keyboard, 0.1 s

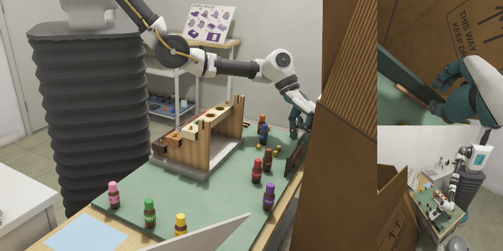R 325 435 821, -14 97 -22, 84 0 -54, 20, tips 15 29 124, 24 64 125, 6 64 125, -10 40 66, -22 39 60. Base. Camera 513, 0 43 90, 100 0 0

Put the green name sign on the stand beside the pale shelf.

> f2 x9
